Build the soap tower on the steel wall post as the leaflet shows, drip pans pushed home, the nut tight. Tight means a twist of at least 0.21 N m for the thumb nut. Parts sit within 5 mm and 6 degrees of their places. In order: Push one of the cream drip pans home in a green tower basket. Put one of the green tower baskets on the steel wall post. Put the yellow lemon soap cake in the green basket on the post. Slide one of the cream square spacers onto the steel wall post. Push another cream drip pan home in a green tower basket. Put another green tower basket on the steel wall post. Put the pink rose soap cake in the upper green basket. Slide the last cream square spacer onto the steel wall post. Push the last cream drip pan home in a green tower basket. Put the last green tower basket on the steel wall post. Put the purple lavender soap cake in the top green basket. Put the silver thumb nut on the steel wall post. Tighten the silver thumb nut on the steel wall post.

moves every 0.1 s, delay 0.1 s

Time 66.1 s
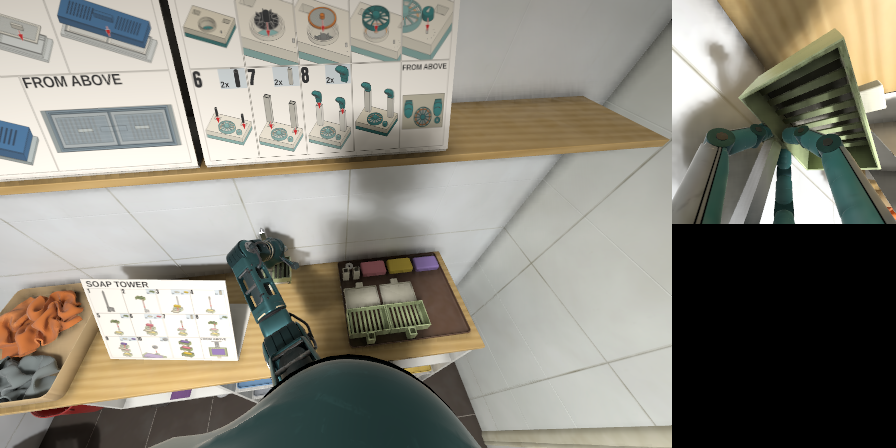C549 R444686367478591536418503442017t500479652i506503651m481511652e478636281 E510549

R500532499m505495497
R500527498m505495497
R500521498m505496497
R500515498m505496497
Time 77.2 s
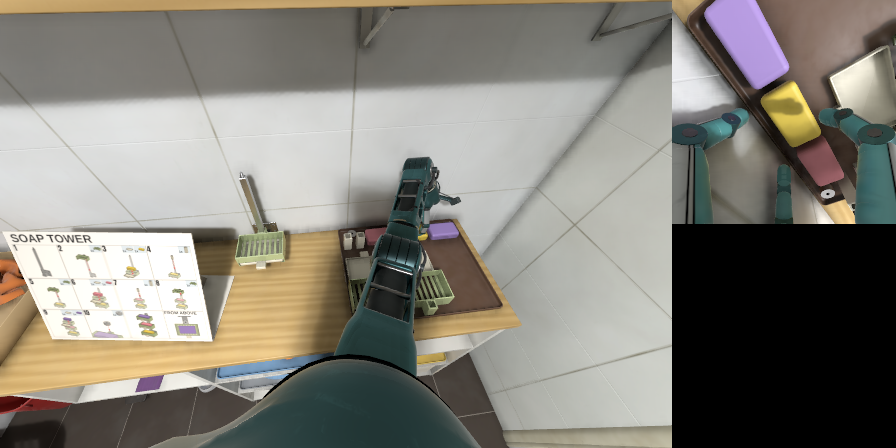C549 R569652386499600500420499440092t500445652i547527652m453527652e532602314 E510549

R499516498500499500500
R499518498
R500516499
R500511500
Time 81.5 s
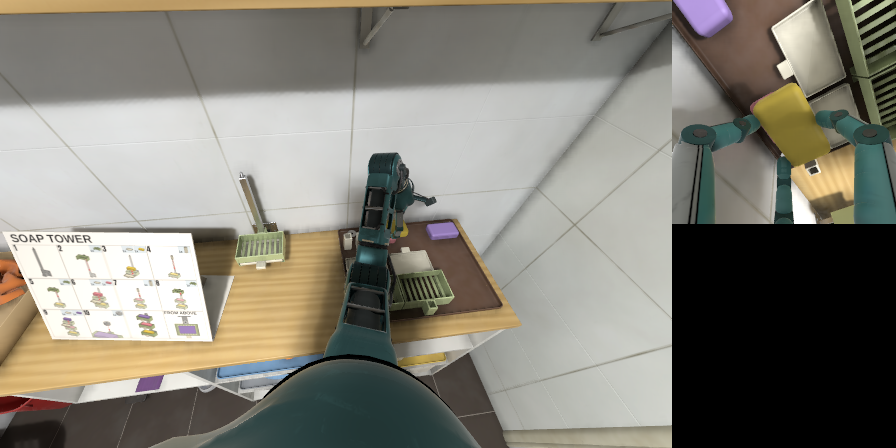C549 R541639372500600499421499438069t500460651i543525653m467519651e517618308 E510549

R430497491499491500500
R431504492499489500500
R437513493500488500500
R445519494500488500500
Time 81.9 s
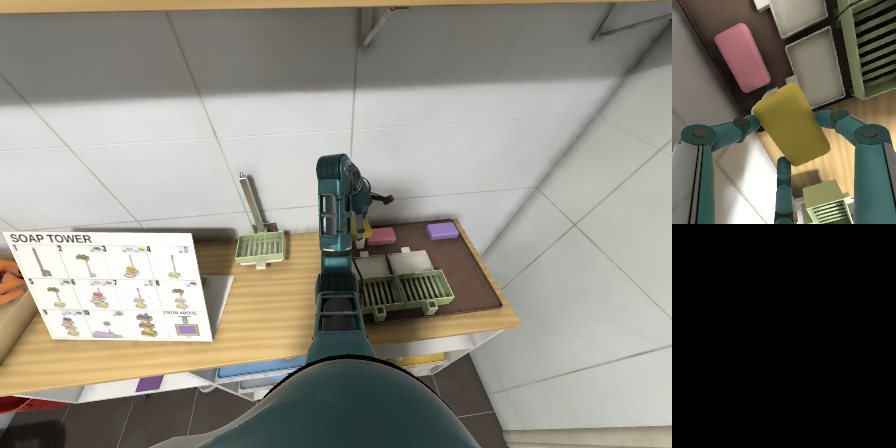C549 R511638368501600499430500428069t500460651i543525653m467519651e501622305 E510549

R458522496499490501500
R470519498499492502500
R482514499500495502500
R490508499
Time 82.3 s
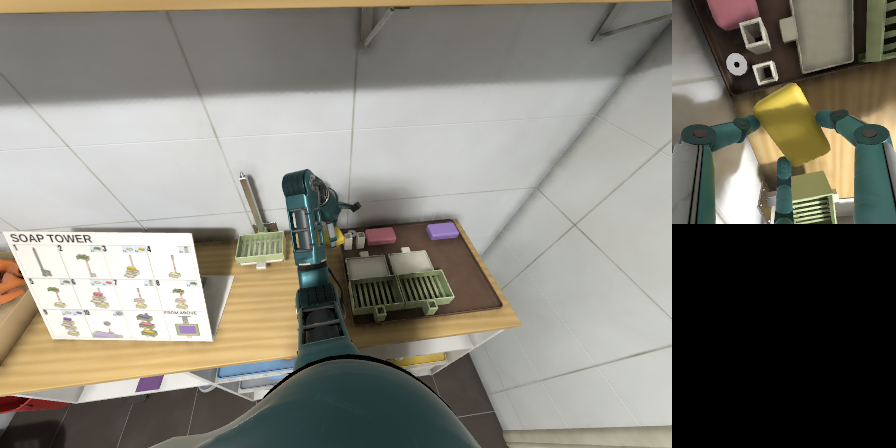C549 R494645366501600498441499420069t500460651i543525653m467519651e493626300 E510549

R496503499500499500500
hold
R500499500
hold
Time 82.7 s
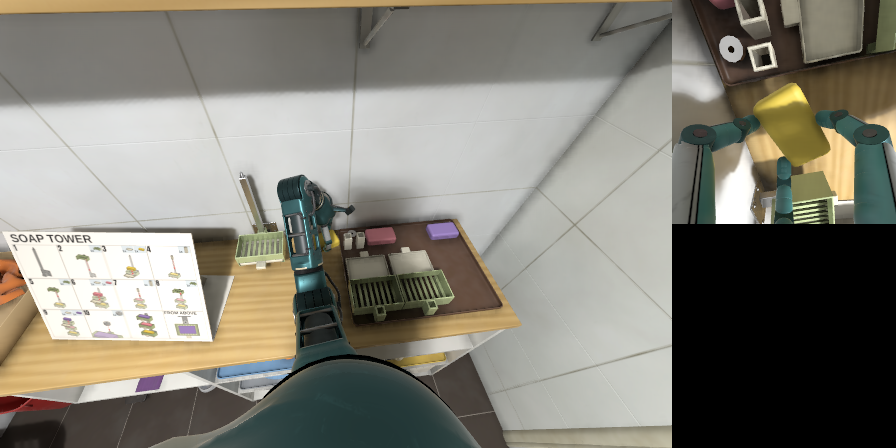C549 R490648366501600498444499417069t500460651i543525653m467519651e492627299 E510549

R500498500
R500494500e500495500
R500486500e500487500
R500478500e500480501
R500474500e500477502
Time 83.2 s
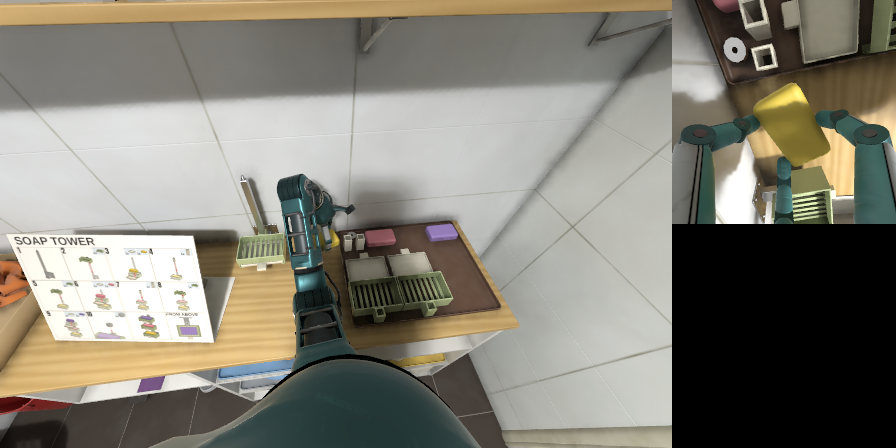C549 R490648366501600499444499417069t500460651i543525653m467519651e492628299 E510549

R500475499e500477501
R500479499e500479499
R500487500e501483497
R500495500
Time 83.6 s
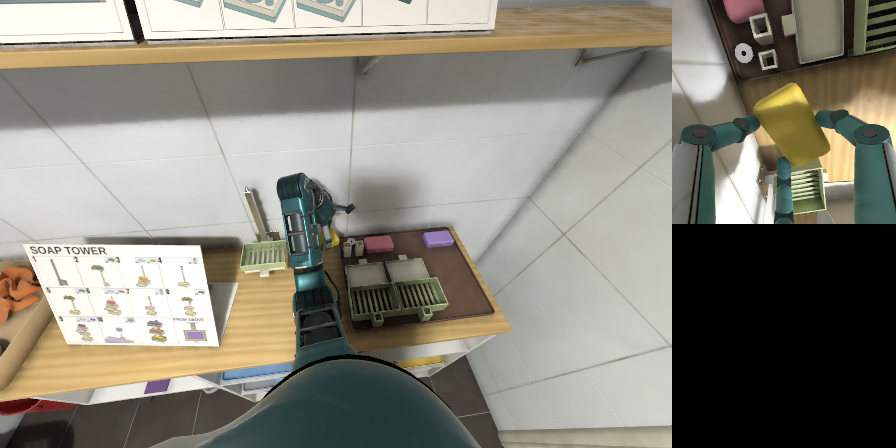C549 R490647366501600499444499417069t500460651i543525653m467519651e491628299 E510549

hold
hold
hold
hold
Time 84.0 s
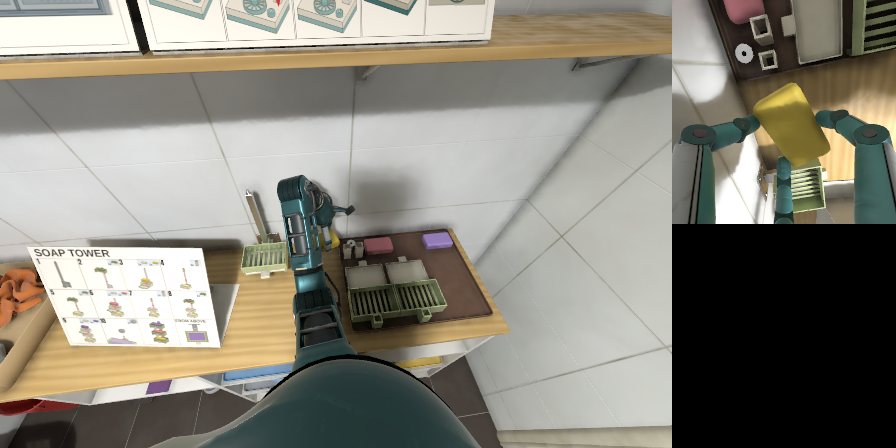C549 R490649366501600498444499417069t500460651i543525653m467519651e492627299 E510549

R497499499
R493498497
R485497494500499500500
R476496490501498500500
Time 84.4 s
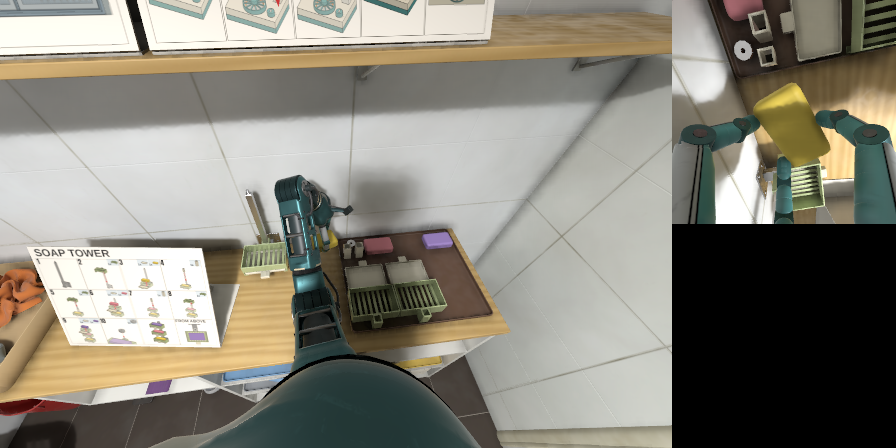C549 R488648365500600499444499417069t500460651i543525653m467519651e491627298 E510549

R464496486501498499500
R455495483501498499500
R447495480503500500500
R443496480505502500500
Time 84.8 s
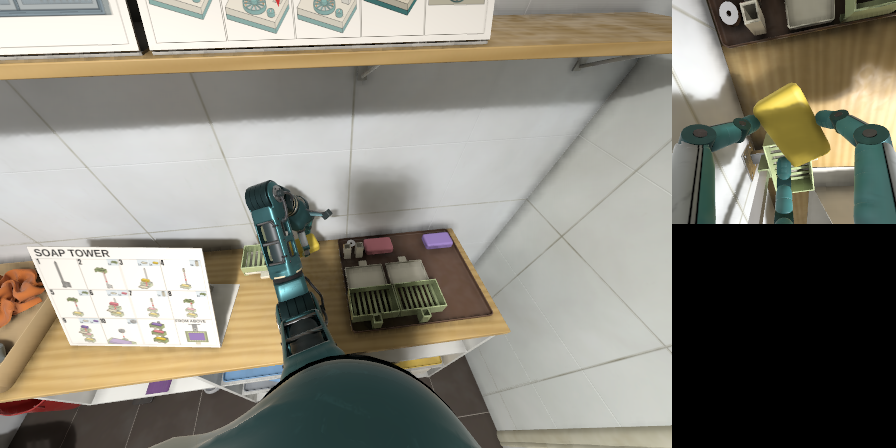C549 R474647360501600500446501416069t500460651i543525653m467519651e483628295 E510549

R444498482505507501500
R449498486506512502500
R457499493506517503500
R466500499506520504500
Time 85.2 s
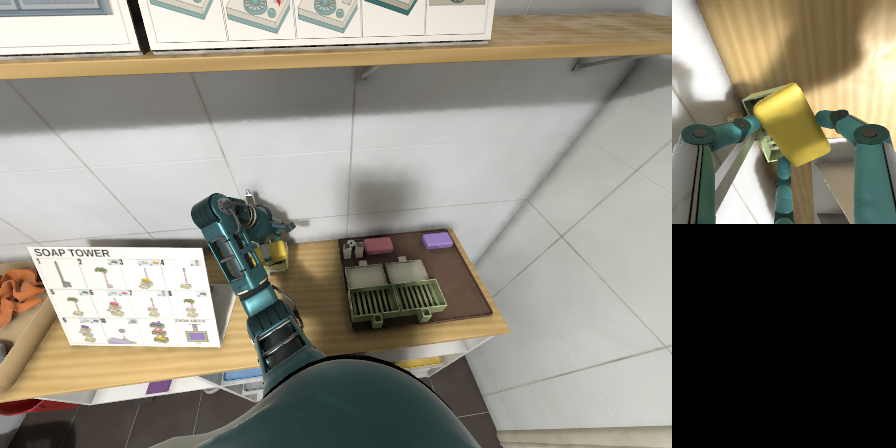C549 R449646353500600510435508424069t500460651i543525653m467519651e471627290 E510549

R475502505504517504500
R481503508503512503500
R488503508502506502500
R493502506
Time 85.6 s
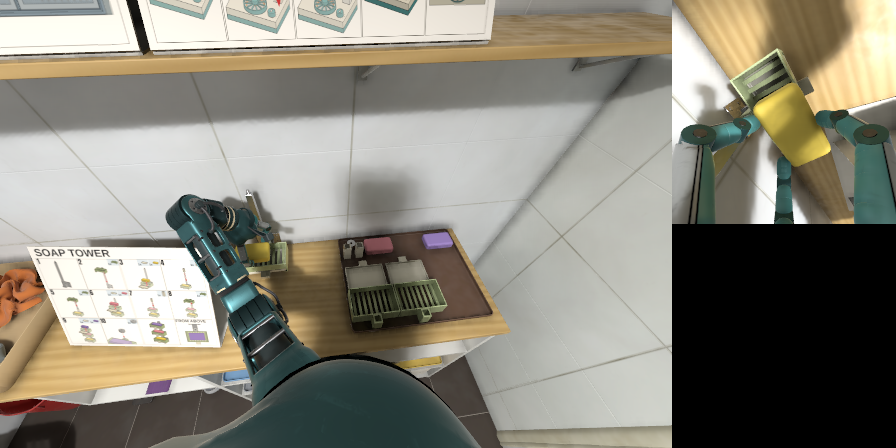C549 R439647355499599515421508440068t500460651i543525653m467519651e464622290 E510549

R497500503500500501500
R499499501
hold
hold
R503501501
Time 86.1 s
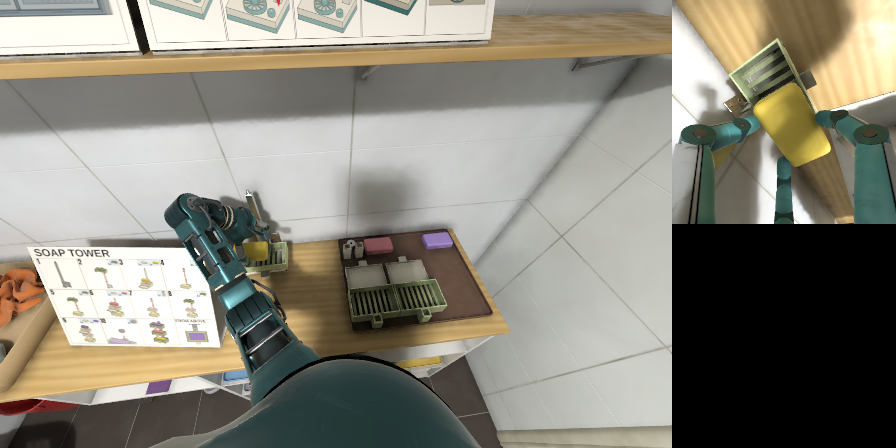C549 R437647356498599516419508441068t500460651i543525653m467519651e463621291 E510549

R506504503
R511508506
R515511508499500499500
R514512508
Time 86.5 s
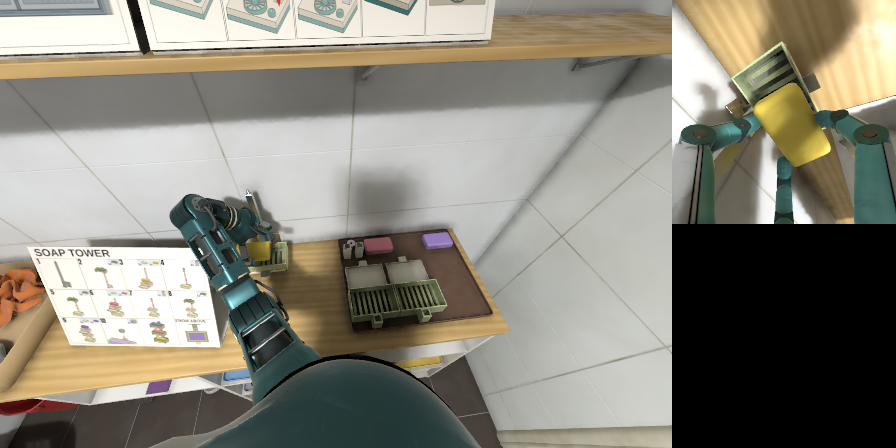C549 R439649357498599516420508441068t500460651i543525653m467519651e464622291 E510549

R511512506
R506512503
R502511501
R500508500
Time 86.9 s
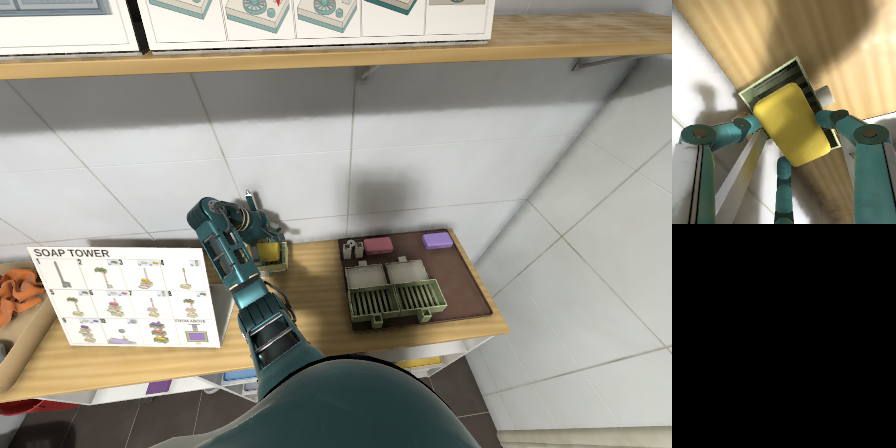C549 R444655360498599515420508441068t500460651i543525653m467519651e467624292 E510549

R500505500
hold
hold
Rt500506499i481489496
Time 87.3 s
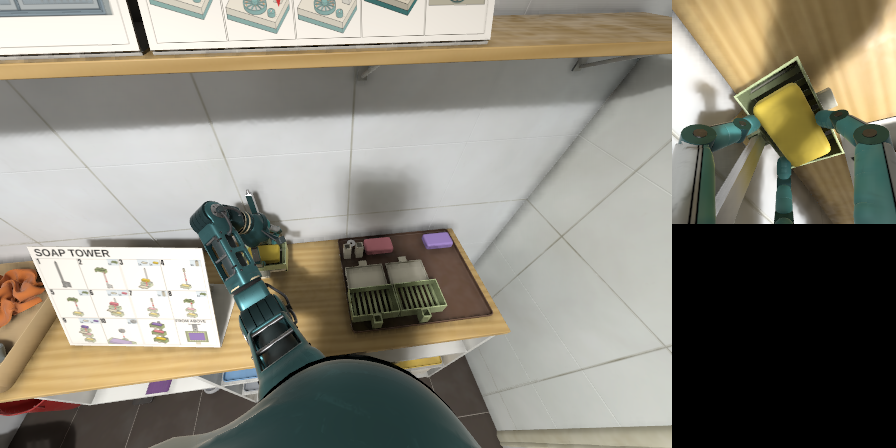C549 R444657360498599515420508441068t500460651i543525653m467519651e468624291 E510549

Rt500502500i486492498m506497499
Rt500494501i495497500m496502501
Rt500488501i502501500m489506501
Rt500488501i503502500m488507501
Rt500490500m489506500
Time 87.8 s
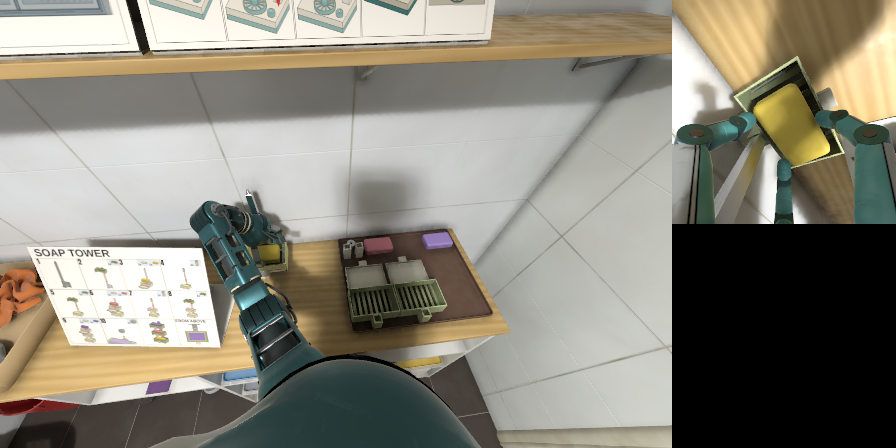C549 R444657360498599515420508441079t500452652i543525653m460523652e468624291 E510549

Rt500496500i504502500m495503500
Rt500499500m499501500
Rt500502500i504502500
R500498499m501499500
R501494498t500503500i499499500m502499500
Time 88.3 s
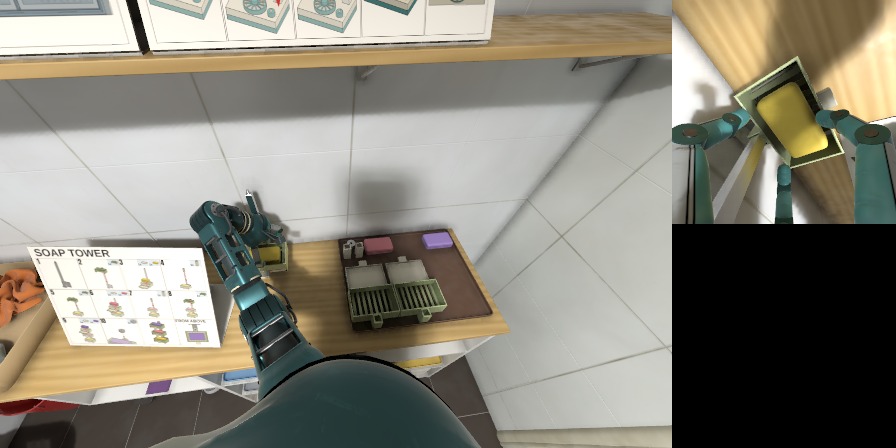C549 R444657360498599515420508441089t500446652i544525652m453527653e468624291 E510549

R504487496501498500500t500507500i493496500m507496500
R509481494502494500500t500512500i490494500m510494500
R523479493503490499500t500512500i490494500m510494500
R537481493504487498500t500512500i490494500m510494500
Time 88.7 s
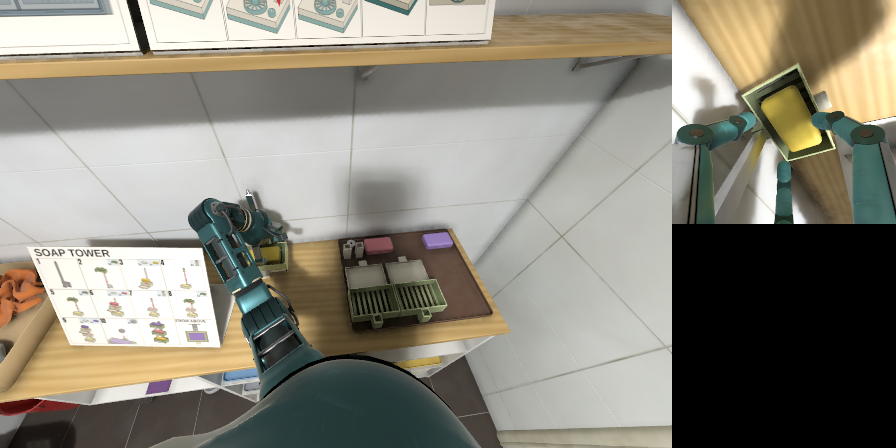C549 R446652359498599516422509438076t500454652i539523653m459524653e469625290 E510549

R551487497506488498500t500512500i489494500m511494500
R560493502507493499500t500512500i489494500m511494500
R564498506507498500500t500501500i498499500m502499500
R565501509508502500500t500505499i493496498m507496498
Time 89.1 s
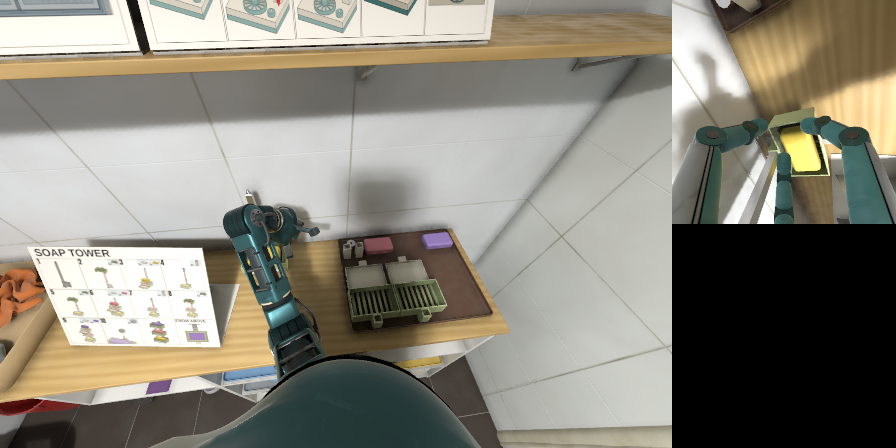C549 R469646358497597525433516428043t500471652i526515653m473516653e480634286 E510549

R565504511508505501500t500503500i498499500m502499500
R565505512509507502500t500502499i497498499m503498499
R565507512509508503500t500506498i492495497m508495497
R563510511509508503500t500499500i501500500m500500501
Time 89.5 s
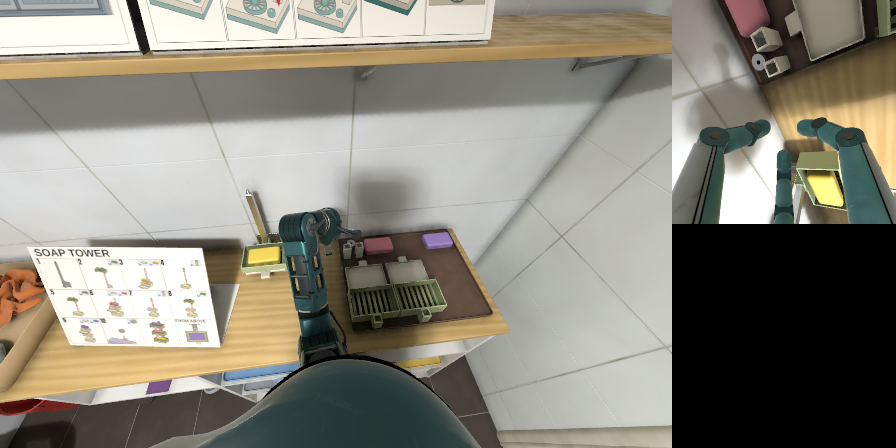C549 R497648363496593537427523435037t500473652i523513652m476514652e495640281 E510549

R557514509509507504500t500504499i496498499m504497499
R549518508509505504500t500499502i503502502m498501502
R535521505507504504500t500502500i497498500m504498499
R521522502505502503500t500498501i503502501m498501501
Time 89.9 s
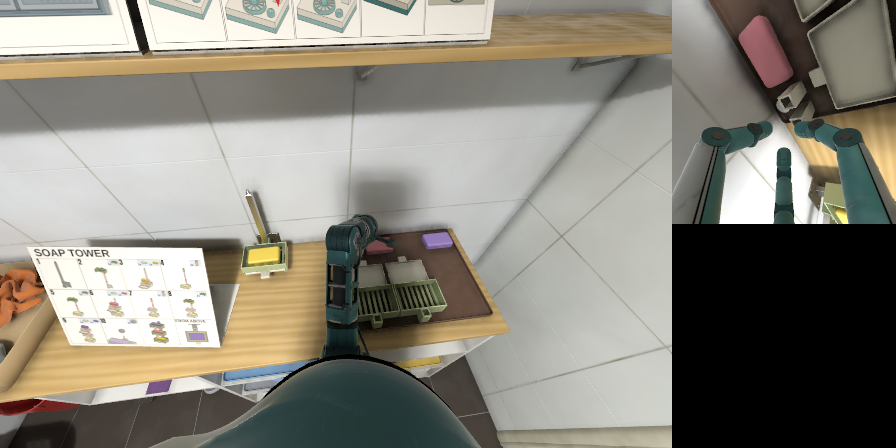C549 R520654367495587548421526445032t500475652i520512651m479512652e505644275 E510549

R509517501i502501501
R502511501
R500505501
R500503500500501500500
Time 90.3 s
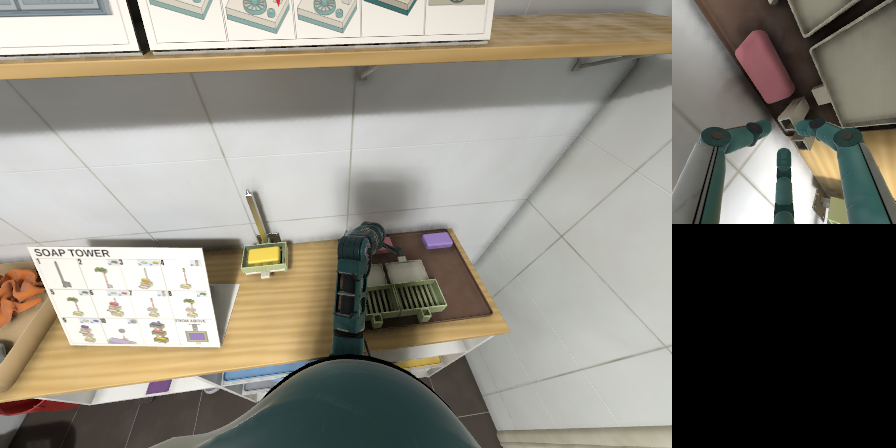C549 R523660368493586551419526447035t500474652i522513652m478513652e507646271 E510549

hold
hold
R500502500
R500505500
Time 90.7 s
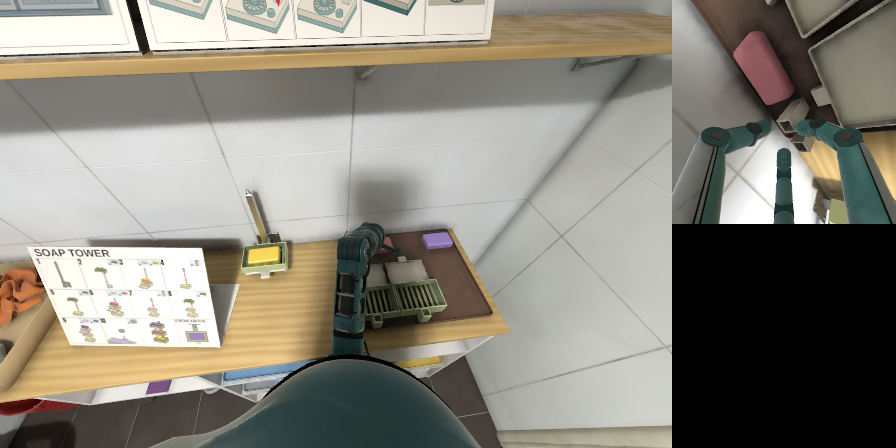C549 R523661368494586551419526447035t500474652i522513653m478513652e507646270 E510549

R500510500
R500514500
R500515500
R500514500
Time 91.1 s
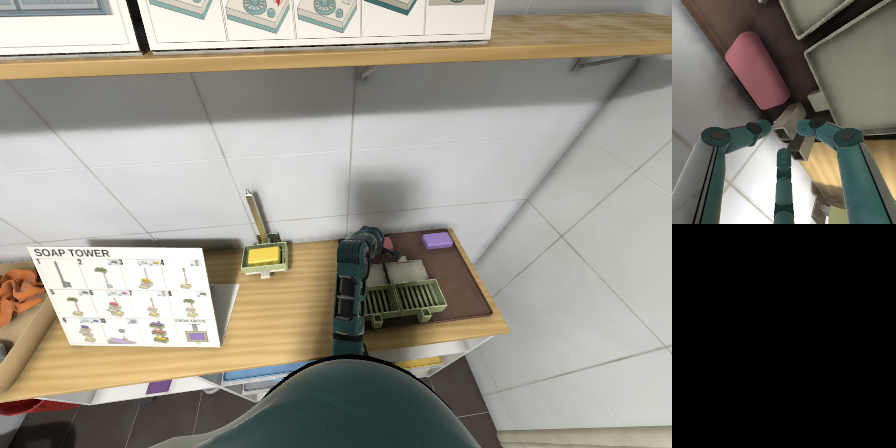C549 R523665368494586551419525447035t500474652i522513653m478513652e507646269 E510549

R500510500
R500507499
hold
hold
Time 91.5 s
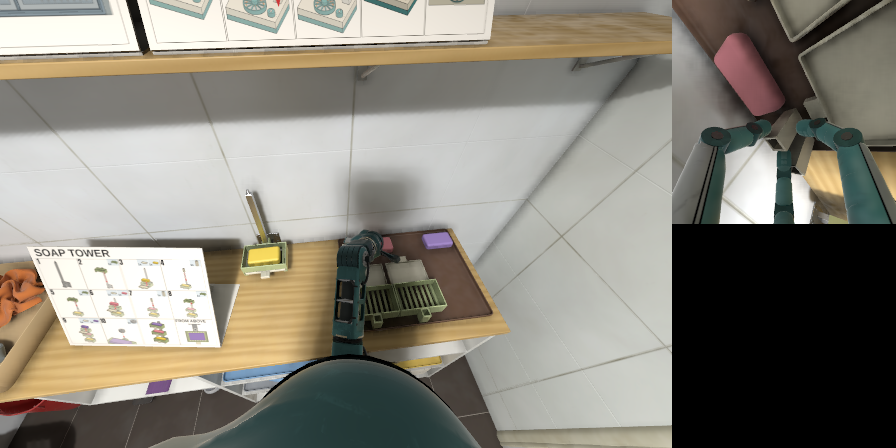C549 R523669368494586551419526447035t500474652i522513653m478513652e507647267 E510549

hold
Rt500504500i496497500m504498500
hold
Rt500505500i495497500m504498500
Rt500505500i495497500m504498500
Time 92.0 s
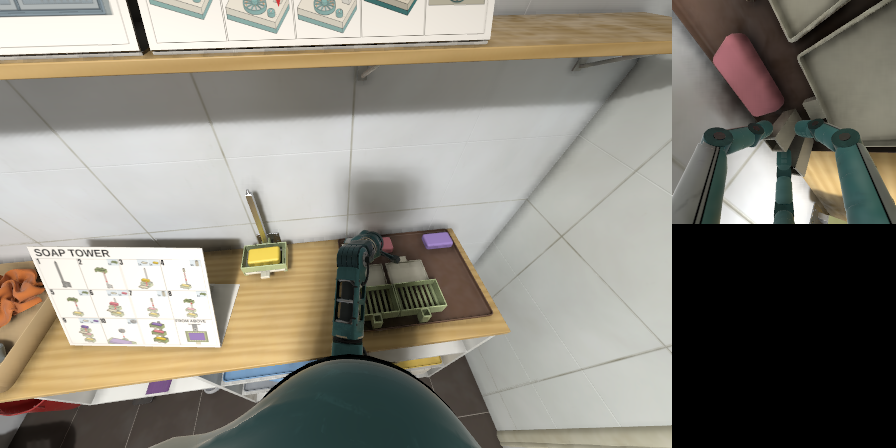C549 R523669368494586551419526447031t500476652i521512653m479512652e507647267 E510549

Rt500499500i495497500m500500499
Rt500499500i495497500m500500499
Ri495497500
Ri495497500
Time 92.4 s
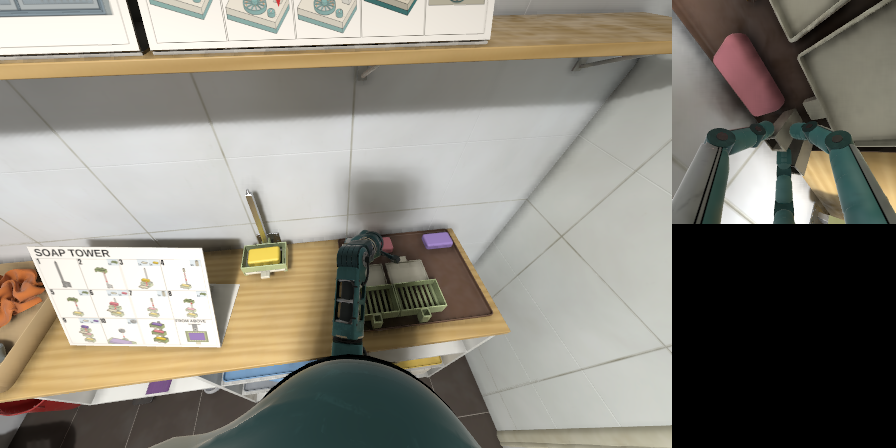C549 R523669368494586551419526447024t500477653i514508653m480511652e507647267 E510549

Ri495497500m499500501
Ri495497500
Ri495497499
Rt500503499i496498498m504498499
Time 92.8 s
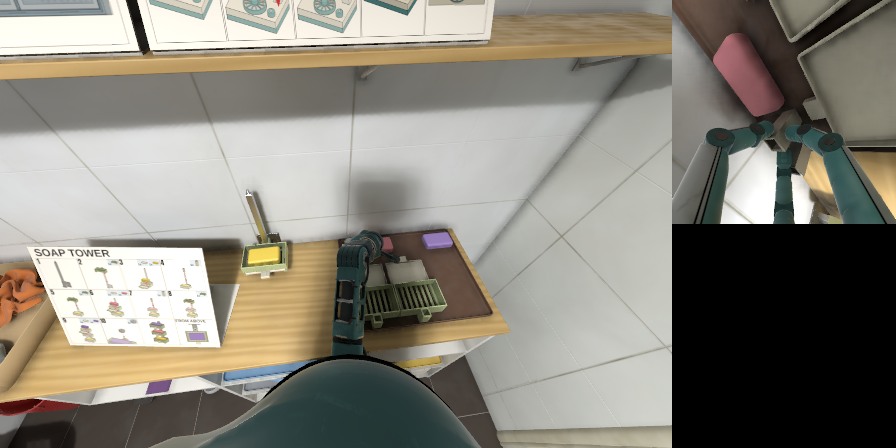C549 R523669368494586551419526447021t500477653i509505653m480512653e507647267 E510549

Rt500510496i490494493m512493494
Rt500510496i489494493m513493494
R500499500t500511496i489494493m513492494
R500497501t500511495i489493492m514492493
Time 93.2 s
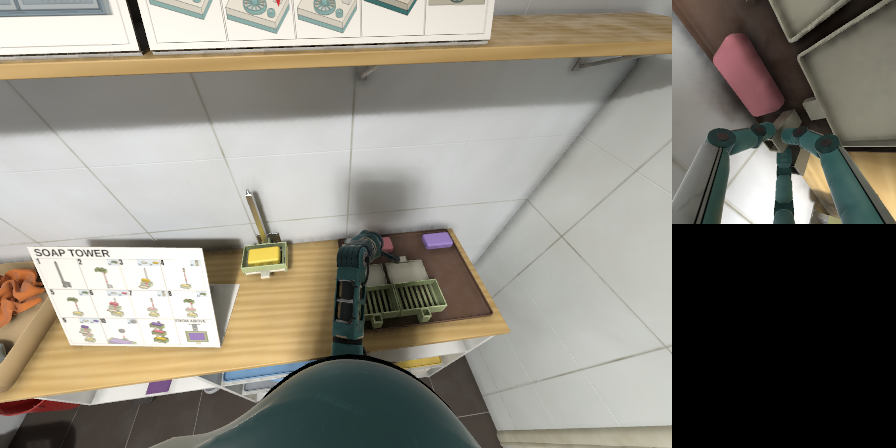C549 R523669368494586551419526447014t500479652i504503651m482511652e507647267 E510549

R500493501i489494493
R500488501
R500484501t500512495i488493492m516491492
R500482500t500514493i486492490m518490490
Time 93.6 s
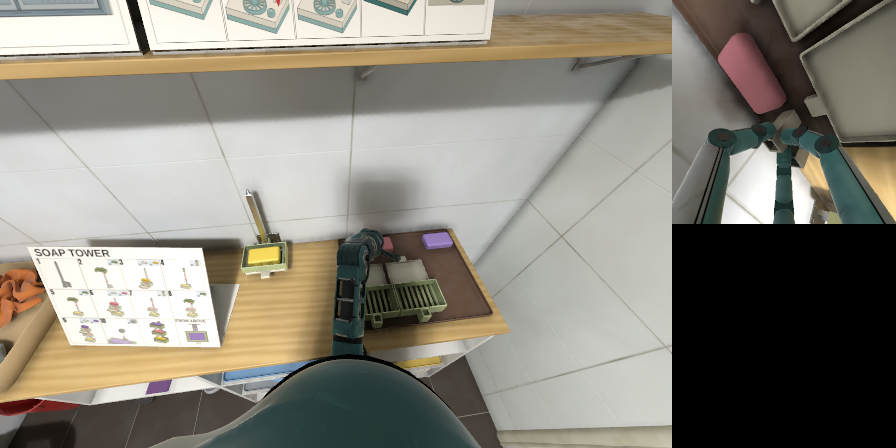C549 R523666368494586551419526447013t500480652i504502651m482510652e507646268 E510549

R500484500i488493491
R500488500
R500493500t500515493i488493491m519489489
Ri487493491
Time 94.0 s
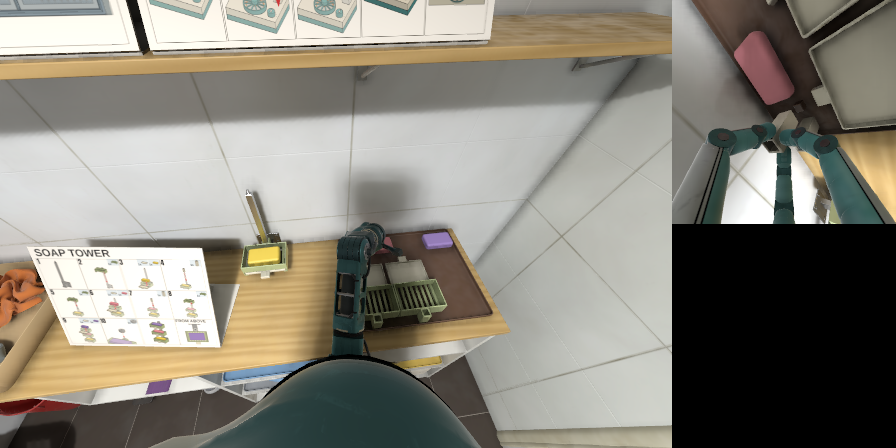C549 R523660368494586551419526447012t500480652i502501650m482510652e507646271 E510549

Rm520488489
hold
hold
R498497500
R496493501499499499500
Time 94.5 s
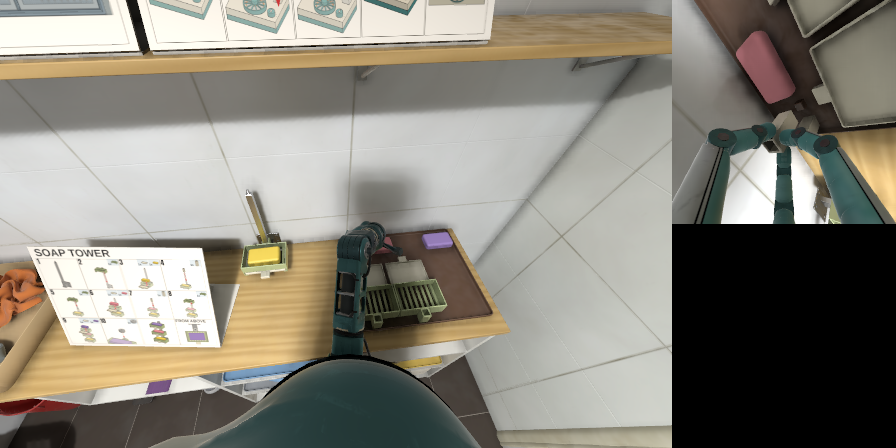C549 R523659368494586551419526447012t500480652i502501650m482510652e507645271 E510549

R492485502499499498500
R486477502498500498500
R478467502498500498500
R470460501497500498500
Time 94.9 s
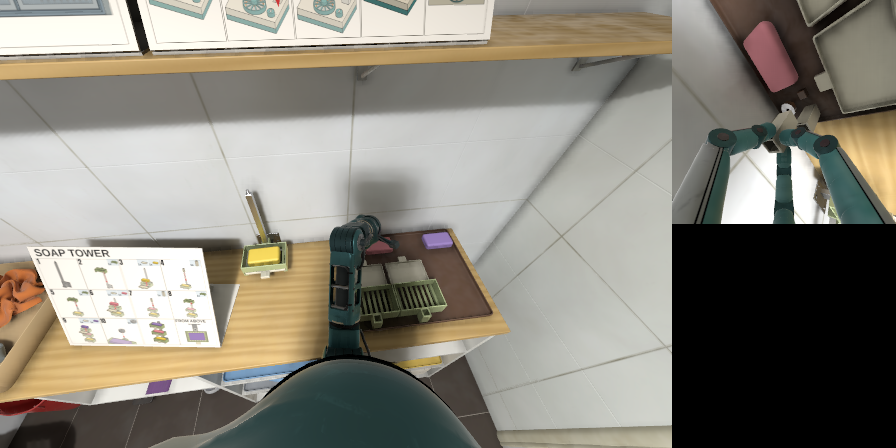C549 R519652368495587549420526446012t500480652i502501650m482510652e506644275 E510549

R463455501497500498500i488493492m519488489
R457453500497499499500m519487488
R453454499t500516492m519487488
R451454498498499500500m519487488
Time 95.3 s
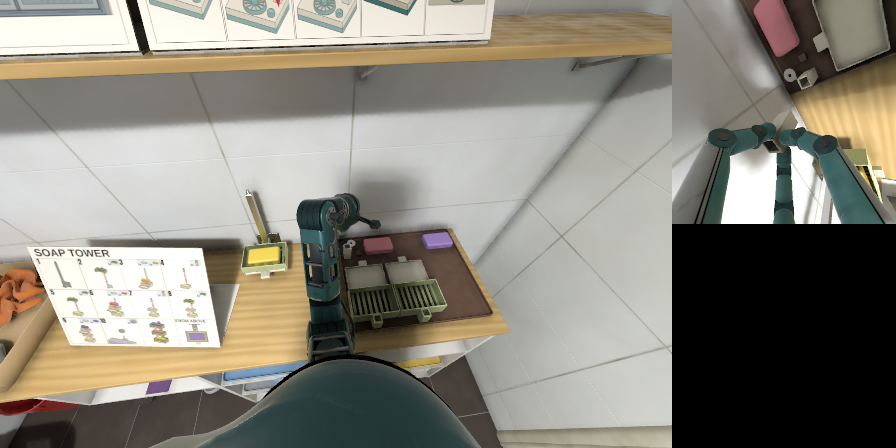C549 R503633368497588546421526445012t500480652i502501650m482510652e499637287 E510549

R451455496499498499500m519487488
R450455496500497499500i489494492m519487488
R449456495502497499500m519487488
R449457495502496498500m519487488
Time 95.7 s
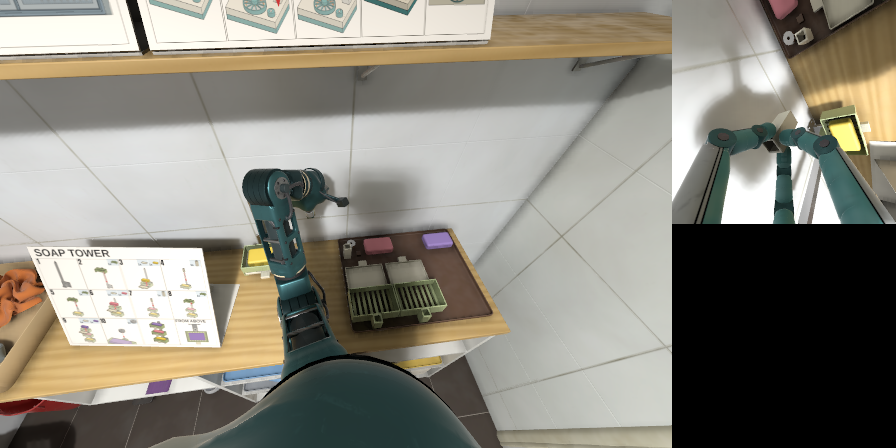C549 R482614367497589546423527443012t500480652i502501650m482510652e484626298 E510549

R448458495502496497500m519487488
R449460495m519487488
R452465496499501501500i489494493m519487488
R456471499498504503500m519487488
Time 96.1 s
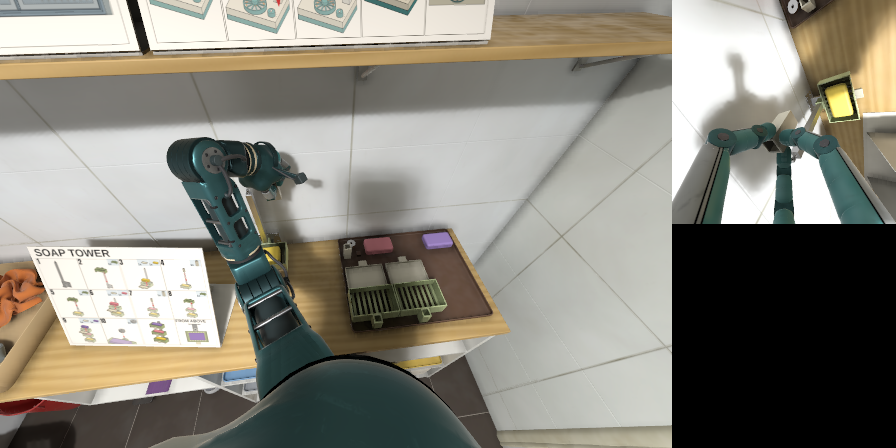C549 R460596365498588548426531440012t500480652i502501650m482510652e466612302 E510549

R464481504497505504500m519486488
R472491507497504504500m519486488
R482497508m519486488
R490499506m519486488
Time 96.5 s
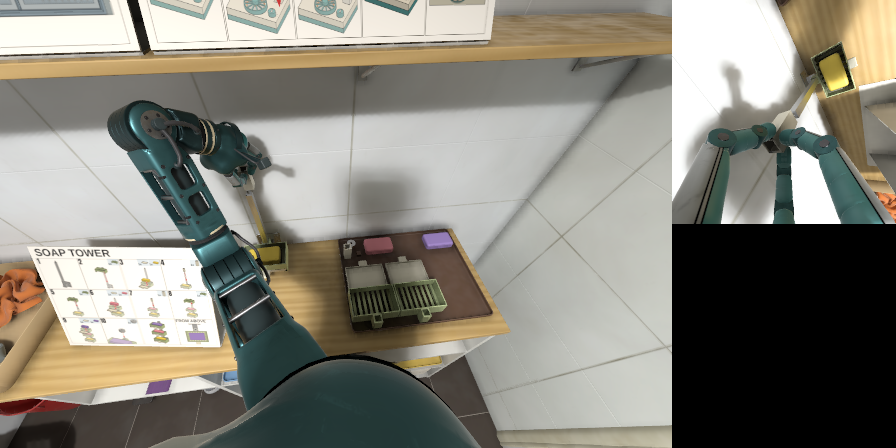C549 R446590366497590544421525444012t500480652i502501650m482510652e456599303 E510549

R496500503i490494493m519486488
Rm519486488
Rm519486488
Rm519486488
Rm519486488
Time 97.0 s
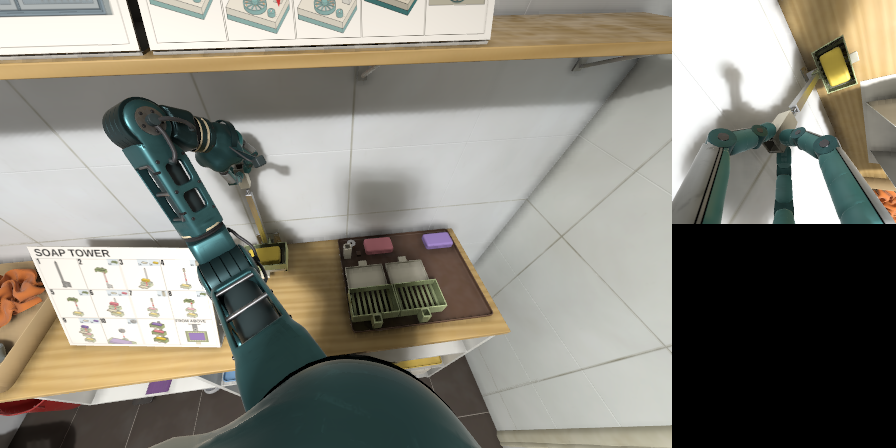C549 R444590368496589545421525444012t500480652i502501650m482510652e455597303 E510549

R500502500m519486488
R501505499500500501500m519486488
R501506499i490495494m519485488
R501506500m519485488
R500506500m519485488
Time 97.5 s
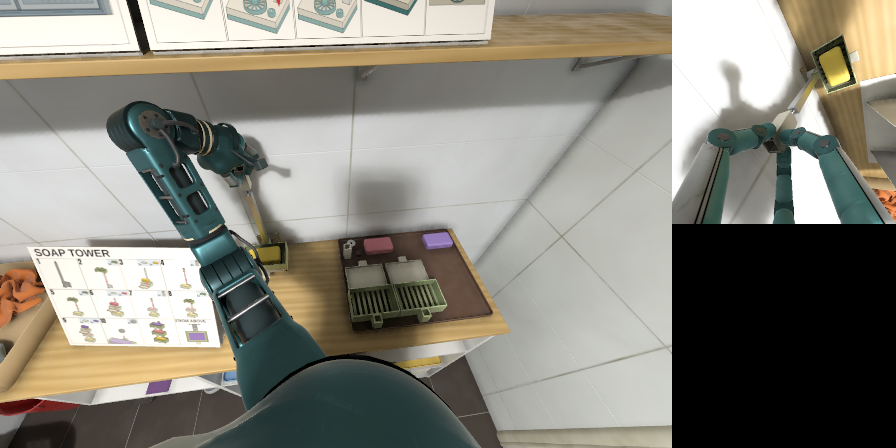C549 R444591367495589545421524444012t500480652i502501650m482510652e456599303 E510549

R500506500t499516492m519485488
R500505500500500501500m519485488
R501505500m519485488
R501506499i491495494m519485488
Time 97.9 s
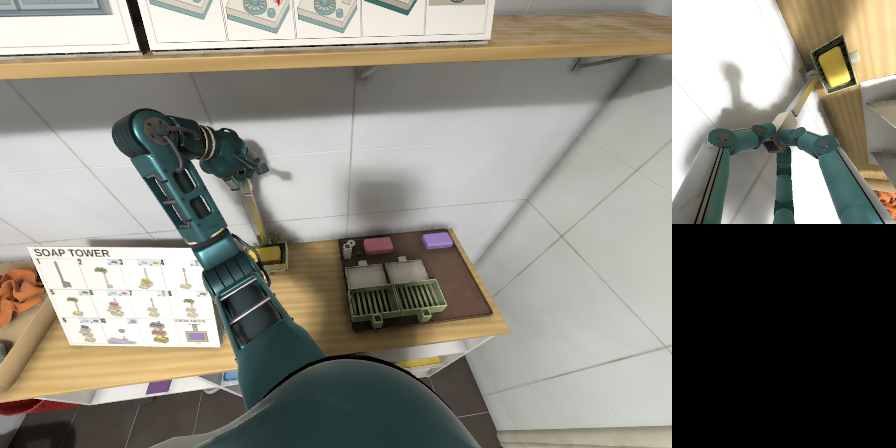C549 R444594367495589545421524444012t500480652i502501650m482510652e456601302 E510549

R500506499t499517492m518485488
R500506500m518485487
R500506500m518485487
R500506500m519485487
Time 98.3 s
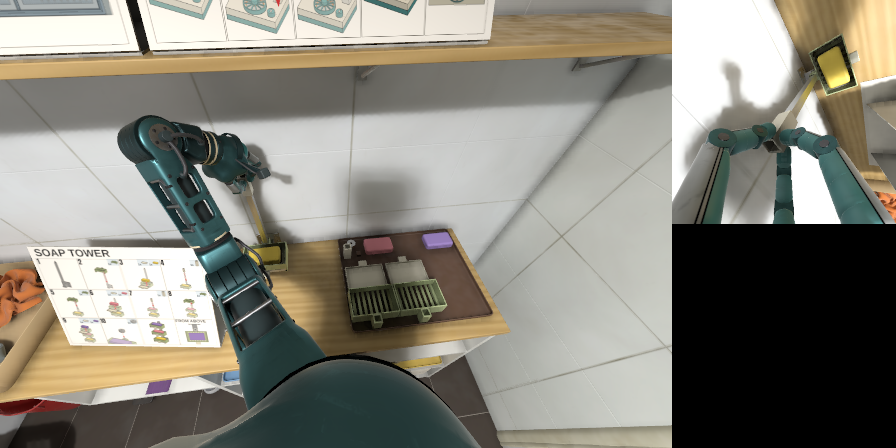C549 R444596367495589545421523444012t500480652i502501650m482510652e457603302 E510549

R500505500t499517492m518485488
Rt499517492m518485488
Rm518484488
Ri492495495m518484488
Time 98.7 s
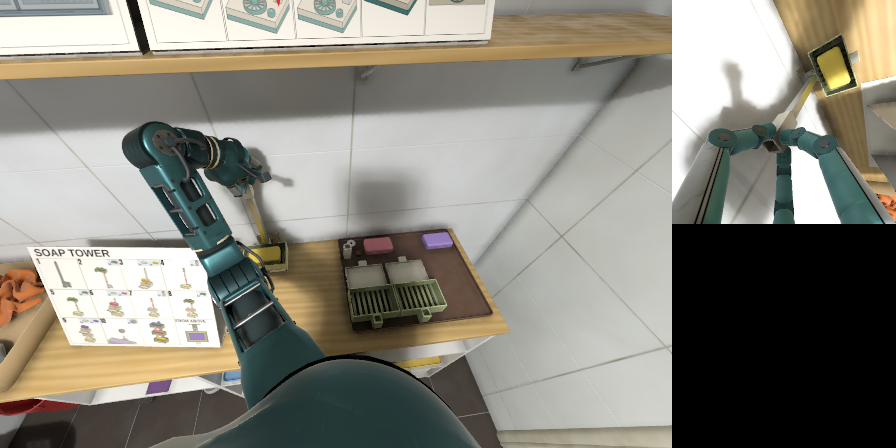C549 R444598367495589545420523444012t500480652i502501650m482510652e457604301 E510549

Rm518484488
R501501500t499517491m518484487
R500503500t499517491m518484487
R500508500t499517491m518484487
R500514500t499517491m518484488
R501521500t499517491m518484487
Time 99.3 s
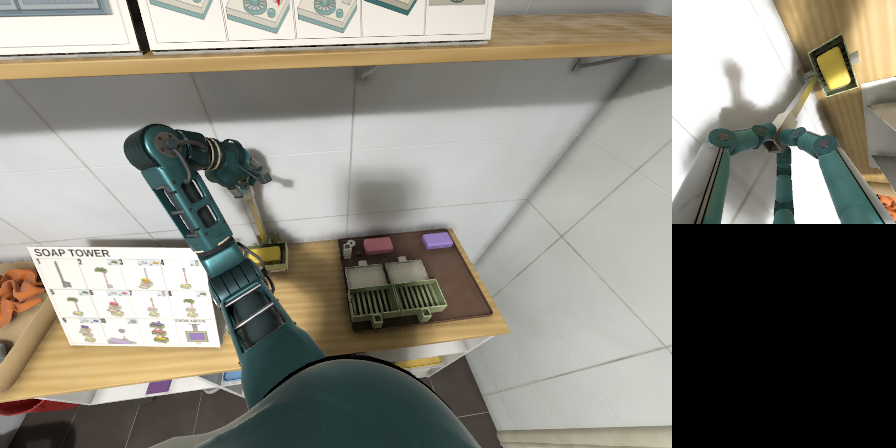C549 R444599367495589545420523444012t500480652i502501650m482510652e458605301 E510549

R501525499t499517492m518484488
R500528499t499517492m518484488
R500532499t499517491m519484487
R500534499500500500500t499517491i493496496m519484487
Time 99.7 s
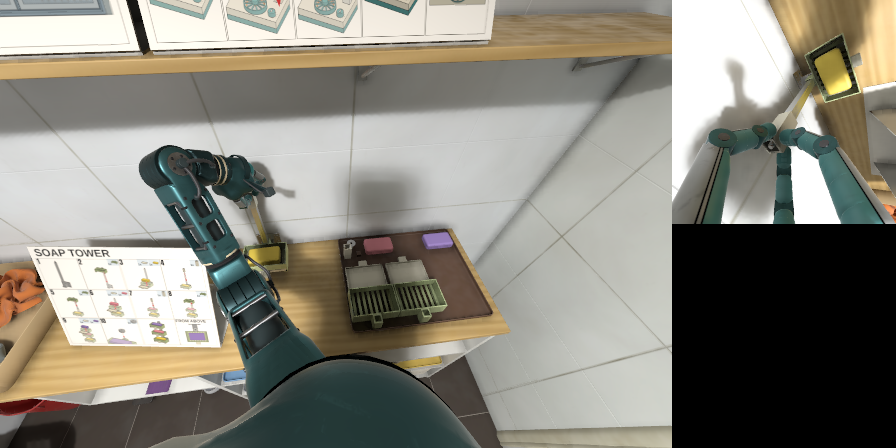C549 R444608367495589545420523444012t500481652i502501650m482510652e460612297 E510549

R500535499t499517491m519484487
R500535499t499517491m519484487
R500535499t499517491m519484487
R500535499t499517491m519484487
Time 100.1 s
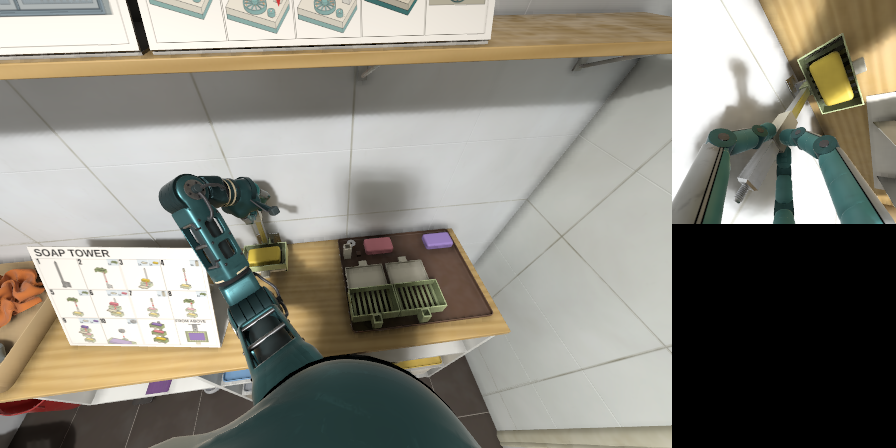C549 R444624367495589545420523444012t500481652i502501650m482510652e464620292 E510549

R500536499t499517491m519484487
R500534499t499517491m519484487
R500531499t499517491m519484487
R500526499t499517491m519484487
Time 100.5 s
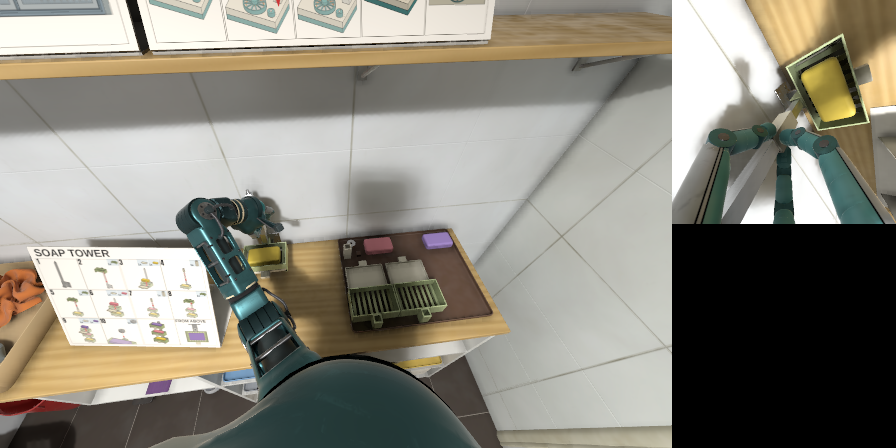C549 R444639367495589545420523444012t500481652i502501650m482510652e468627288 E510549

R500519499t499517491m519484487
R500513499t499517491m519484487
R500508499t499517491m519483487
R500504499t499517491m519483487
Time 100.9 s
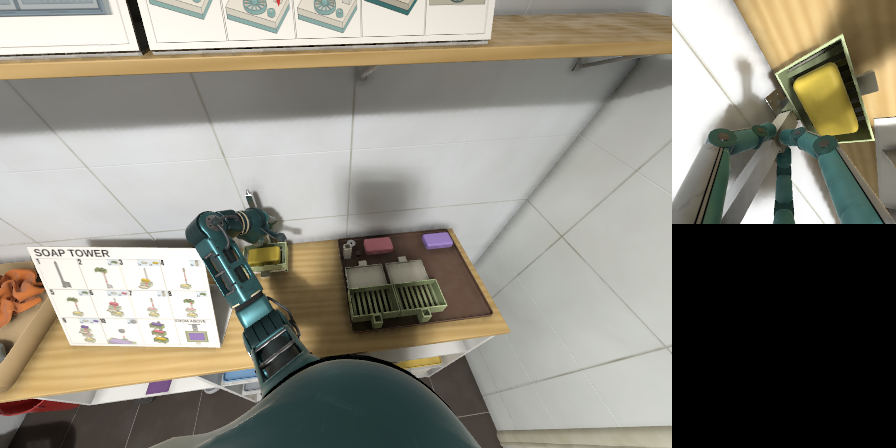C549 R444648367495589545420523444012t500481652i502501650m482510652e470630285 E510549

Rt499517491m519483487
Rt499517491m519483487
Rt499517491m519483487
Rt499517491m519483487
R500501499t499517491m519483487
R500502499t499517491m519483487
R500503499500500500500t499511495i496498498m513489493
Rt500503499i499499500m503497499
